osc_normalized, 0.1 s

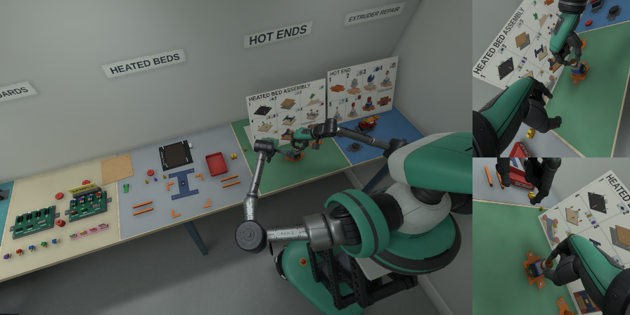R 502 104 82, 1 0 -100, 76 64 0, 7, tips 15 31 124, 15 62 125, 7 45 63, -10 42 56, -22 41 51. L 471 265 131, 0 0 -100, -77 63 0, 28, tips 15 -17 124, 15 -77 125, 7 -43 75, -10 -40 66, -21 -40 59. Base. Camera -86 590 1061, 54 -15 -83, -31 -95 -3

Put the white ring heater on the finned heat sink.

[-0.002, -0.001, -0.011, 0.009, 0.001, 0.001, 1.00, 0.000, 0.000, 0.000, 0.000, 0.000, 0.000, 0.000, 0.000, 0.000, 0.000, 0.000, 0.000, 0.000, 0.000, 0.000, 0.000, 0.000, 0.000, 0.000, 0.000, 0.000, 0.41, 0.000, 0.000, 0.000, 0.000, 0.000, 0.000, 0.000, 0.000, 0.000, 0.000, 0.000, 0.000, 0.000, 0.000, 0.000, 0.000, 0.000, 0.000]
